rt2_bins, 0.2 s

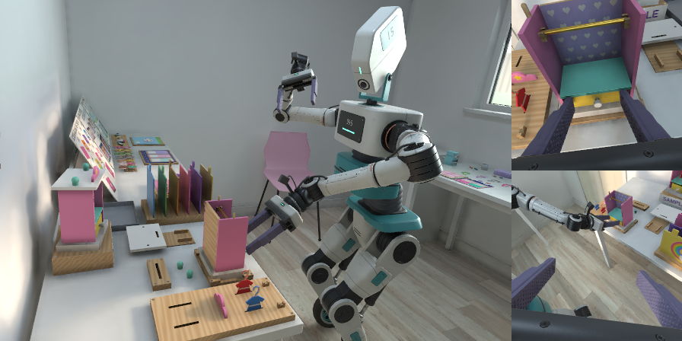R 346 -81 1178, 23 73 -64, 77 -54 -35, 128. L 597 357 827, 80 17 -57, 21 -98 0, 72. Base. Camera 784 1212 1305, -22 -93 -29, -98 20 9

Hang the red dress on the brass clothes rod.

0 128 128 128 128 128 128 0 131 129 128 128 128 128 112 128 128 128
